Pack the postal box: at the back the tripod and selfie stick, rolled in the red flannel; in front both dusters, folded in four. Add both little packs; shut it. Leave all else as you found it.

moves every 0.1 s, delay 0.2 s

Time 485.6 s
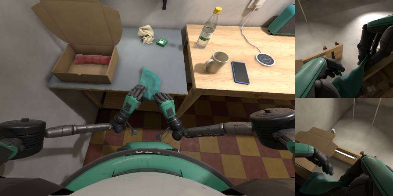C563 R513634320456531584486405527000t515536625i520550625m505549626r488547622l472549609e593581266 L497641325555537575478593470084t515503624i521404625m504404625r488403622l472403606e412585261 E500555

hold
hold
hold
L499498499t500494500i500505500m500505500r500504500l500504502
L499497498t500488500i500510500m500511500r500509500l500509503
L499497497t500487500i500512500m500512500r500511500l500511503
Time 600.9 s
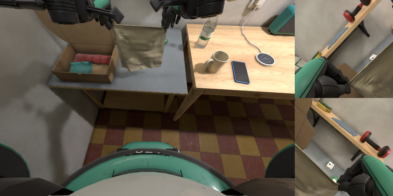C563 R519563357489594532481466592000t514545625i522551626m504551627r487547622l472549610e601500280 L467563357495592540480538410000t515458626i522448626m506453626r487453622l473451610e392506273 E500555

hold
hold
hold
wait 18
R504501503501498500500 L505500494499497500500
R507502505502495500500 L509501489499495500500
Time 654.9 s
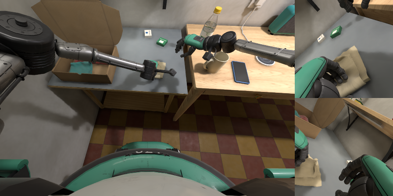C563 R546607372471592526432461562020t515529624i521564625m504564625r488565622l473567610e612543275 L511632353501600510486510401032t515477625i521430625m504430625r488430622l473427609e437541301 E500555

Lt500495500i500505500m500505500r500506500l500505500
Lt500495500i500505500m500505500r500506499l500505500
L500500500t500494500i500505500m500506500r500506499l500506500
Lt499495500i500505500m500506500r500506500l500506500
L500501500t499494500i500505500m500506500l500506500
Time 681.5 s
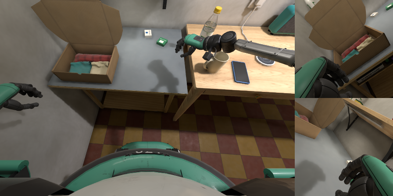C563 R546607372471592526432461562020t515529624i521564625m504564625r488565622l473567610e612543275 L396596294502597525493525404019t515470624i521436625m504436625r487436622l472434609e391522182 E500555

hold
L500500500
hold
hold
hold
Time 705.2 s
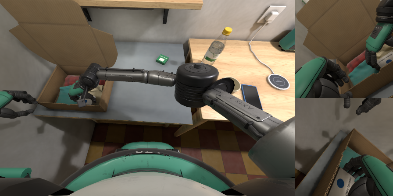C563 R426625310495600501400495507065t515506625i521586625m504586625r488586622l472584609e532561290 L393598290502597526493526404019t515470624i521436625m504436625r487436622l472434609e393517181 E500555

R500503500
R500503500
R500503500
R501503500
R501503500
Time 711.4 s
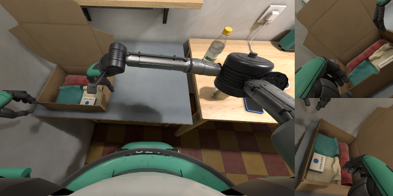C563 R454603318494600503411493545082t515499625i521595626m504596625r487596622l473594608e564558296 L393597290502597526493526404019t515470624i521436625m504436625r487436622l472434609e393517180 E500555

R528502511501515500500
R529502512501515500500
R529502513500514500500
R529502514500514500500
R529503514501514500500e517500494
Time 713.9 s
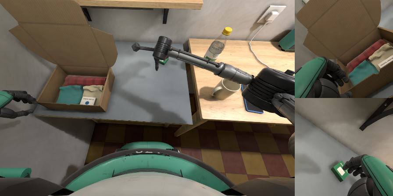C563 R517613365503599511520489597082t515499625i521595626m504596625r487596622l473594608e584564287 L393598290502597526493526404019t515470624i521436625m504436625r487436622l472434609e393517181 E500555

R509506518500511500500
R508506517500508500500
R507507516500506500500
R507508516499506500500
R506508515499506500500
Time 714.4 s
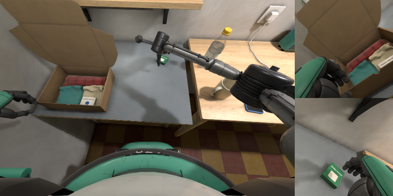C563 R523617375504599510540489591082t515498625i521595626m504596625r487596622l473594608e576564291 L393598290502597526493526404019t515470624i521436625m504436625r487436622l472434609e393517181 E500555

R505508515500505501500
R505507514500505501500
R504507513499506500500
R502505508
R500502503
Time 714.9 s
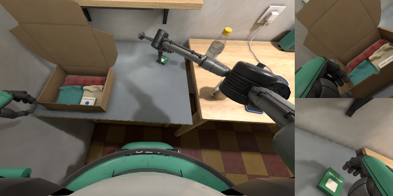C563 R526621383504600508549491587082t515498625i521595626m504596625r487596622l473594608e568563293 L393598290502597526493526404019t515470624i521436625m504436625r487436622l472434609e393517181 E500555

hold
hold
hold
R500501501500501501500
R500503503
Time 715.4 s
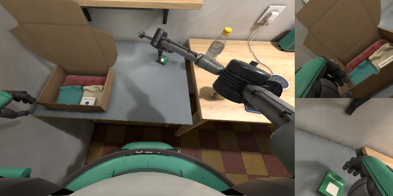C563 R527623386505600507552491585082t515498625i521595626m504596625r487596622l473594608e564563294 L393598290502597526493526404019t515470624i521436625m504436625r487436622l472434609e393517181 E500555

R499504504
R499503504499500500500
R499503504
R499504504499500501500
R500504504
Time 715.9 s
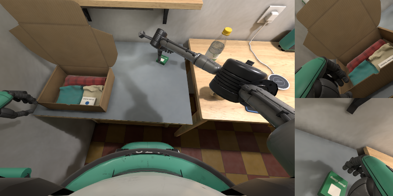C563 R526624387504600506553493585082t515498625i521595626m504596625r487596622l473594608e561563294 L393598290502597526493526404019t515470624i521436625m504436625r487436622l472434609e393517181 E500555

R499504504499500501500
R500504503
R500505502499501501500
R500505501
R500504501
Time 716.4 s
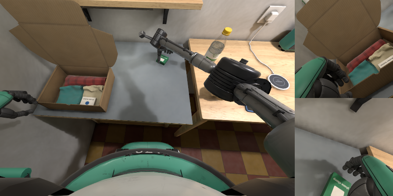C563 R526627389503600504553495585082t515498625i521595626m504596625r487596622l473594608e557562294 L393598290502597526493526404019t515470624i521436625m504436625r487436622l472434609e393517181 E500555

R500505501
R500505500
R500505500
R500505500
R500505500
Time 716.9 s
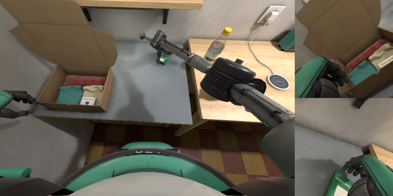C563 R526630389502600504554496584082t515498625i521595626m504596625r487596622l473594608e554562294 L393598290502597526493526404019t515470624i521436625m504436625r487436622l472434609e393517181 E500555

R500505500
hold
hold
hold
hold
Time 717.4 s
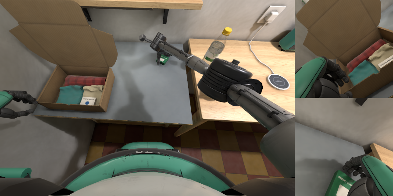C563 R526632390502600504554496584082t515498625i521595626m504596625r487596622l473594608e552562294 L393598290502597526493526404019t515470624i521436625m504436625r487436622l472434609e393517181 E500555

Rt500504500i500496500m500495500r500496500l500494502
Rt500510500i500490500m500489500r500490500l500489502
Rt500511500i500489500m500488500r500489500l500489501
Rt500511500i500489500m500488500r500489500l499500499
Rt500509500i500496500m500495500r500495500
Rt500503500i500495500m500495500r500495500l499500499
Rt500501500i500499500m500499500r500495500l500495500
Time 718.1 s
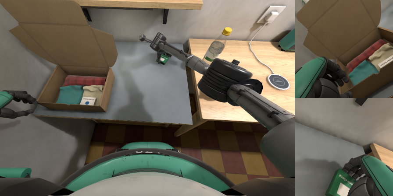C563 R526632390502600504554496584058t515510625i521583626m504582625r487583622l473583610e552562294 L393598290502597526493526404019t515470624i521436625m504436625r487436622l472434609e393517181 E500555

Rt500506500i500496500m500498500
Rt501513499i500495499m500498499r500499500
Rr500499500
Rt500515498i500494499m500496499l500498500
Ri499493500m500495500l500497500
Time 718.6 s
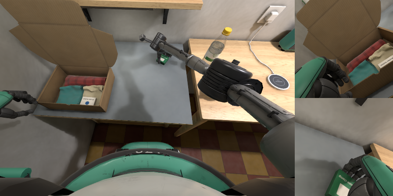C563 R526632390502600504554496584056t515510625i521581625m504581625r487580622l472580609e552562294 L393598290502597526493526404019t515470624i521436625m504436625r487436622l472434609e393517181 E500555

Ri499492500
hold
Ri500492499
R500499500
R500496500
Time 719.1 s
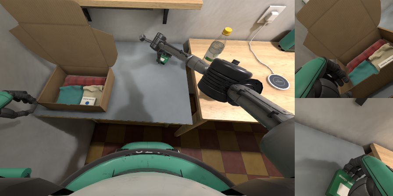C563 R526632390502600504554496584055t515511624i521581626m503581626r487581622l472577609e552562294 L393598290502597526493526404019t515470624i521436625m504436625r487436622l472434609e393517181 E500555

R500493499
R500492499500499500500
R500492498
R500492498
R499491497500499500500
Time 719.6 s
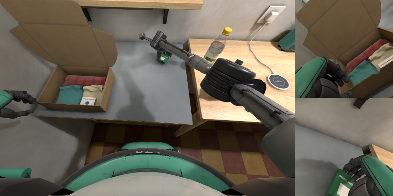C563 R526629389502600504553495585055t515511624i521581625m503581626r487581622l472577609e554562294 L393598290502597526493526404019t515470624i521436625m504436625r487436622l472434609e393517181 E500555

R498490494501496499500e518500500
R496489489502493499500
R496487484502493499500
R494486481501493499500
R493487478501493499500
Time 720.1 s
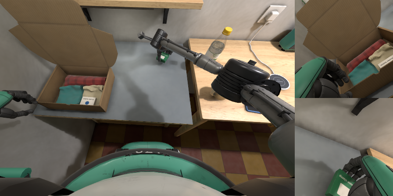C563 R524624385503600506547493588055t515511624i521581625m503581626r487581622l472577609e563563294 L393598290502597526493526404019t515470624i521436625m504436625r487436622l472434609e393517180 E500555

R492487477501493500500
R492488477501493500500t499514499m501495499r501498499
R491489477501491499500
R490490477501488499500e519497495
R488490478500485500500
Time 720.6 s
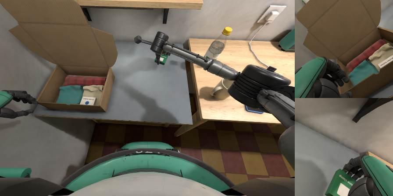C563 R520617374504599510535490593055t515511624i521581625m504581626r487581622l472577609e575565290 L393598290502597526493526404019t515470624i521436625m504436625r487436622l472434609e393517181 E500555

R487490477499484500500
R486491476499484500500
R485492476499485501500
R484492476499485501500
R483492476500484500500
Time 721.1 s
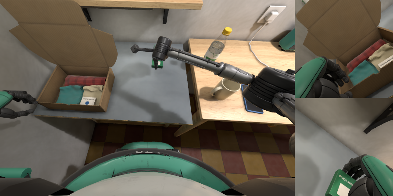C563 R513612361501599511508489599055t515510624i521580625m504580625r488581621l472577609e585564287 L393598290502597526493526404019t515470624i521436625m504436625r487436622l472434609e393517181 E500555

R481493476500484500500
R481493477500485500500e506495500
R481494479500485500500
R481494481499485500500
R480495483499485500500
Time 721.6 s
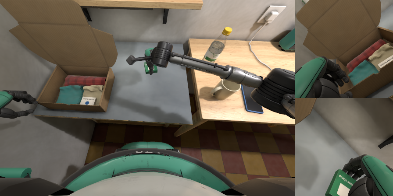C563 R504608349498599511479489597055t515510624i521580625m504580625r488581621l472577609e589563286 L393598290502597526493526404019t515470624i521436625m504436625r487436622l472434609e393517181 E500555

R479495484499485500500
R478496485499485500500
R477496485500486500500
R476496486500486500500
R475496486499486500500
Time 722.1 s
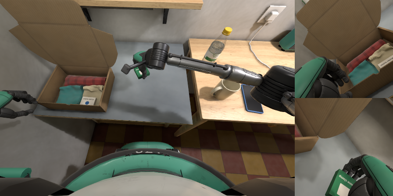C563 R492606340496600509453490588055t514510624i521580625m504580625r488581621l472577609e588561287 L393598290502597526493526404019t515470624i521436625m504436625r487436622l472434609e393517181 E500555

R475496487499486500500e488495508
R474497487499486500500e487495509
R473497488499486500500t501514499i500494500r499499500e485496508
R473497489499487500500e483497507
R473496490500487500500e482496507
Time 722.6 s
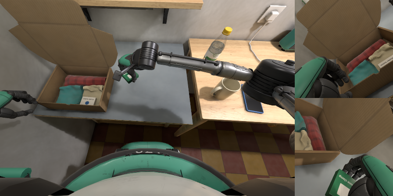C563 R478605332495600507432492573055t515510624i521580625m504580625r488581621l472577609e582560291 L393597290502597526493526404019t515470624i521436625m504436625r487436622l472434609e393517180 E500555

R473498491500486500500
R473498493500486500500
R474498494500486500500
R474499495499487500500
R473500497499489500500
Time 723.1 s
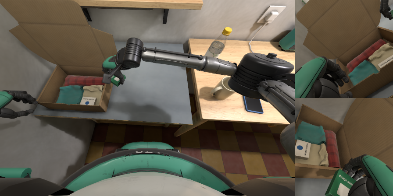C563 R464604327494600504415493553055t515511624i521581626m504580625r487581622l472577609e572558295 L393598290502597526493526404019t515470624i521436625m504436625r487436622l472434609e393517181 E500555

R472501497500490500500
R472502497500490500500
R472502498500490500500
R472503498500491500500
R472504498500491500500
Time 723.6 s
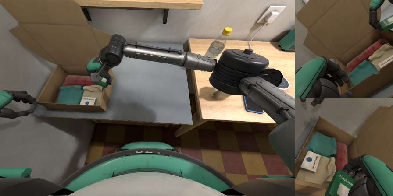C563 R449605326495600502406494534055t515511624i521581626m504580625r487581622l472577609e558557297 L393598290502597526493526404019t515470624i521436625m504436625r487436622l472434609e393517181 E500555

R474505498500490500500e472497498
R477505499501490500500e475497497
R482506500501491500500e477497496
R485507499500492500500e480495496
R487508500500495500500e482495497
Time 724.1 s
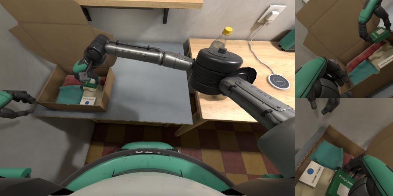C563 R435607325495600501402495517055t515511624i521581626m504580625r487581622l472577609e543555296 L393597290502597526493526404019t515470624i521436625m504436625r487436622l472434609e393517180 E500555

R489511500500497500500e484499495
R491513500500498500500
R492514500500498500500
R494515500500498500500
R497513500
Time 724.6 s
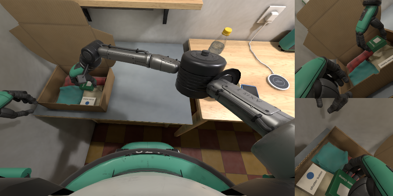C563 R429613325496600500400496508055t515511624i521581626m504580625r487581622l472577609e533555293 L393598290502597526493526404019t515470624i521436625m504436625r487436622l472434609e393517181 E500555

R499511500500499500500
R500509501
R500508500
R500508500501500500500
R500508500
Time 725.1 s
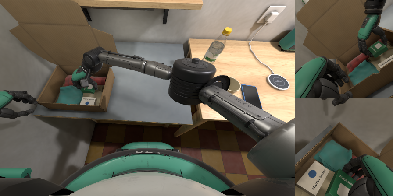C563 R428620325496600500400496506055t515511624i521581626m504580625r487581622l472577609e528558290 L393598290502597526493526404019t515470624i521436625m504436625r487436622l472434609e393517181 E500555

R500505500
R500502500
hold
hold
Rt499514499m499495499r501498500
R501501500
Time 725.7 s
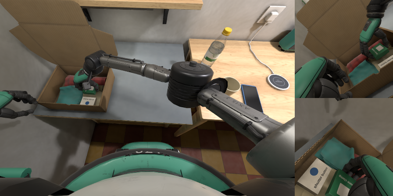C563 R428623325496600501400496506055t515511624i521581626m504580625r487581622l472577609e527559289 L393598290502597526493526404019t515470624i521436625m504436625r487436622l472434609e393517181 E500555

R501502500
R500503500
R500503499
R500503499
R500503500
R500503500
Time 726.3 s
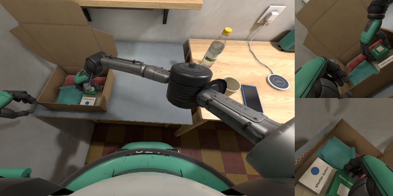C563 R428624325496600501400496506055t515511624i521581626m503580625r488581622l472577609e527560288 L393598290502597526493526404019t515470624i521436625m504436625r487436622l472434609e393517181 E500555

R500502500
R500502500
R500503500
R500503500
R500503500
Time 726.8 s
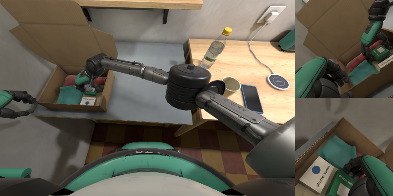C563 R428626325496600501400496506055t515511624i521581626m503580625r488581622l472577609e526560288 L393598290502597526493526404019t515470624i521436625m504436625r487436622l472434609e393517181 E500555

R500503500
R500503500
R500502500
R500503500
R500503500
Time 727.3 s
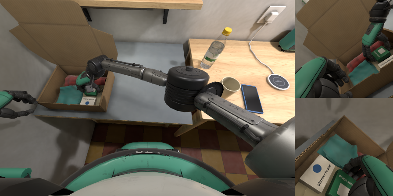C563 R428628325496600501400496506055t515511624i521581626m503580625r488581622l472577609e526561287 L393598290502597526493526404019t515470624i521436625m504436625r487436622l472434609e393517181 E500555

R500503500t501515499i500492499m501495499l500499500
R501503500
R501503500
R501503500499501500500
R500499500500500500500
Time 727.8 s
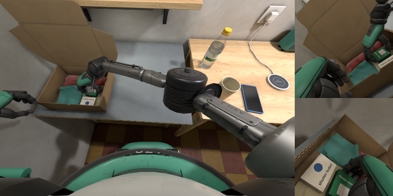C563 R428629325496600501400496506055t515510624i521580625m504580625r488581622l472576609e525561286 L393598290502597526493526404019t515470624i521436625m504436625r487436622l472434609e393517181 E500555

hold
R500499500500500500500
hold
hold
hold
hold
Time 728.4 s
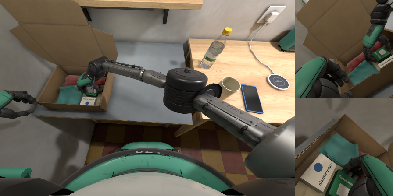C563 R428629325496600501400496507055t515510624i521580625m504580625r488580622l472576609e525562286 L393598290502597526493526404019t515470624i521436625m504436625r487436622l472434609e393517181 E500555

Rt500511500i499496500m500498500r500501500l500503500
Rt500502500i500503500m500504500r500505500l500510500
Rt500495500i500508500m500508500r500508500l501512500
Rt500494500i500508500m500508500r500508500l500512499
Rt500493500i500507500m500506500
Rt500497500i500503500
Rm500501500
Ri500499500
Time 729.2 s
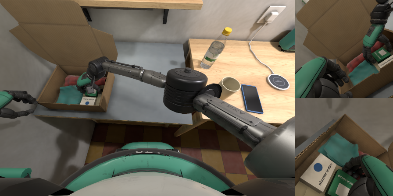C563 R428629325496600501400496507069t515505625i521589626m504589625r488589622l472591609e525562286 L393598290502597526493526404019t515470624i521436625m504436625r487436622l472434609e393517181 E500555

Rt500502500m500499500r500496500l501496501
R500499500t500507500i500497500m500498500r500495500l501495501
R500498500t501511500i500495500m500497500
R501497500t500508500m500497500r500497500l500497500
R501495500t500495500i500502500m500501500r500504500l499501500
R500492500t499491500r500505500l500503500
R500488500t500491500i500504500m500503500
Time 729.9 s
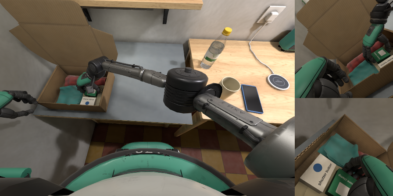C563 R428629325496600501400496507059t516512625i521586625m504587625r488585622l473586610e525561286 L393598290502597526493526404019t515470624i521436625m504436625r487436622l472434609e393517181 E500555

R500485499499500500500t500496500i500501500l501502499
R501483500499501500500t500499500l500503499
R501481500t500501500
R502480500500501501500
R503479499500502501500
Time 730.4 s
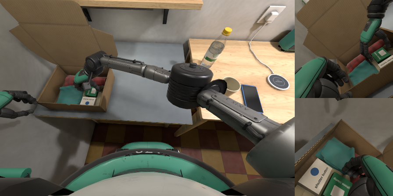C563 R428622325496600500400496507071t515503625i521589626m504589625r488590622l473590609e528559289 L393598290502597526493526404019t515470624i521436625m504436625r487436622l472434609e393517181 E500555

R504477500
R504476500500501500500
R503483499
hold
R500499500
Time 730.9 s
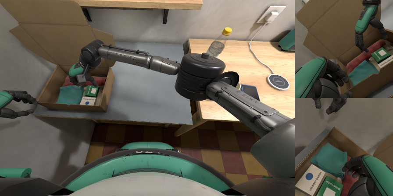C563 R429610325495600500401495510070t515504625i521589626m504589625r488590622l473592608e533556293 L393598290502597526493526404019t515470624i521436625m504436625r487436622l472434609e393517181 E500555

hold
hold
hold
R509495500497505501500e513497505
R518491501493510503500e526498509
